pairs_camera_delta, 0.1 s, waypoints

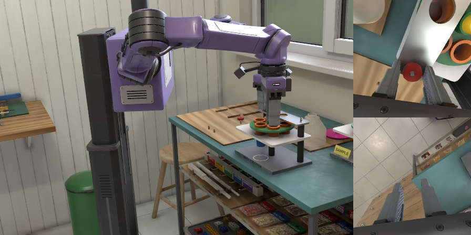R 263 4 1167, 6 95 29, 3 -30 95, 32. L 341 -48 1624, 7 95 30, -80 23 -56, 41. Base. Camera 634, -7 -95 -30

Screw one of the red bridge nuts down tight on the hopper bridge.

R: position x=+1 y=+0 z=+0 rotation rx=+0.1 ry=+0.2 rz=-0.4 | L: position x=+0 y=+0 z=-1 rotation rx=-2.3 ry=-32.7 rz=-10.2 | base forward=+0 left=+0 turn_left=+0.0
